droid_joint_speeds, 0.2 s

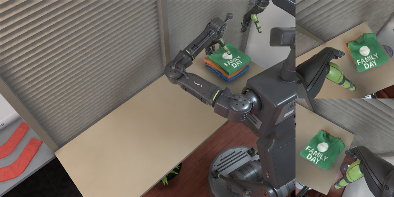R joints 83 52 -58 94 92 -101 38, 464 -244 235, -47 16 -87, 88 18 -45, 96, tips 15 -12 123, 21 106 124, 4 106 125, -13 107 122, -28 104 102. L joints 93 24 -71 105 85 -98 98, 423 0 241, -37 -32 -87, -88 -17 44, 96, tips 15 13 123, 21 -105 124, 4 -106 126, -13 -107 122, -28 -105 102. Torso joints 479. Base. Camera -395 756 1290, 57 -21 -79, -48 -87 -12

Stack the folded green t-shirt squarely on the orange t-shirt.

[0.01, -0.02, -0.01, -0.03, -0.01, 0.00, -0.01, 0.00, 0.000, 0.000, 0.000, 0.000, 0.000, 0.000, 0.000, 0.000, 0.000, 0.000, 0.000, 0.000, 0.000, 0.000, 0.000, 0.00, 0.01, 0.00, 0.00, 0.00, 0.00, -0.01, 0.00, 0.000, 0.000, 0.000, 0.000, 0.000, 0.000, 0.000, 0.000, 0.000, 0.000, 0.000, 0.000, 0.000, 0.000, 0.000, 0.000, 0.000, 0.000, 0.00]
